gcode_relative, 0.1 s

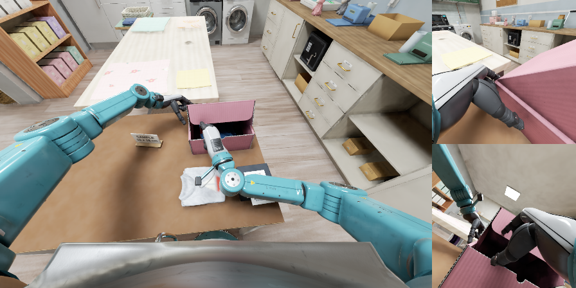R 486 49 956, 77 37 -52, 53 7 84, 42, tips 8 3 125, 14 76 129, 7 45 63. L 648 126 896, -19 -62 -76, -95 30 0, 73, tips 15 12 123, 16 -108 123, 6 -44 74. Base. Head 0 54. Camera 136 0 1365, 58 0 -81, 0 -100 0

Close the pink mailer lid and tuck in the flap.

T1 G91 G1 X-1.6 Y0.2 Z1.4 A0.0 B0.0 C0.0 S29.3
T1 M100 (thumb) 3.5 7.1 -0.5
T1 M100 (index) 1.0 1.4 -3.0
T1 M100 (middle) 0.0 -0.5 4.0
T2 G91 G1 X0.1 Y0.4 Z0.2
